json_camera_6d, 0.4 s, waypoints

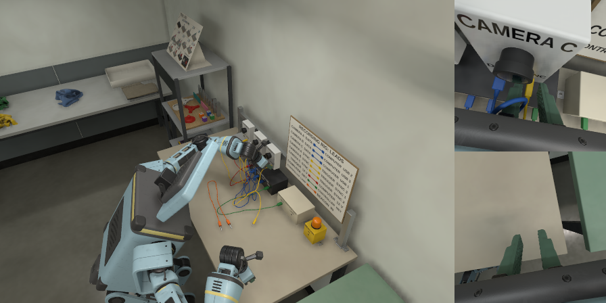R 89 501 1233, 35 62 70, 45 55 -71, 25. L 232 78 1711, 61 39 69, 45 55 -71, 23. Base. Camera 1310, -4 -78 -63
{"right": {"position": [0.089, 0.501, 1.233], "rotation": [0.823, -0.560, 0.089, 0.449, 0.548, -0.706], "gripper": 0.025}, "left": {"position": [0.232, 0.078, 1.711], "rotation": [0.653, -0.741, -0.160, 0.449, 0.548, -0.705], "gripper": 0.023}, "base": [0.000, 0.000, 0.000]}

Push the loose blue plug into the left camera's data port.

{"right": {"position": [0.089, 0.501, 1.233], "rotation": [0.823, -0.560, 0.089, 0.449, 0.548, -0.706], "gripper": 0.025}, "left": {"position": [0.227, 0.076, 1.706], "rotation": [0.653, -0.740, -0.158, 0.450, 0.548, -0.705], "gripper": 0.025}, "base": [0.000, 0.000, 0.000]}
